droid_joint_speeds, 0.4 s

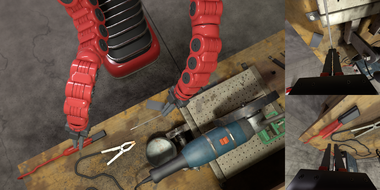R joints 38 11 -18 22 -40 -28 6, 657 -456 119, 41 -41 -82, 68 73 -2, 10. L joints 29 25 -26 -1 16 -17 -83, 695 -95 91, 20 -52 -83, 97 -3 25, 2. Torso joints 809. Camera 750 -229 1111, -16 8 -98, 46 89 0

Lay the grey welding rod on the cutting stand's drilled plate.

[-0.13, -0.07, -0.15, 0.02, -0.03, 0.06, -0.59, 0.73, 0.07, -0.09, 0.22, 0.18, 0.07, -0.24, -0.39, 0.99, -0.001]
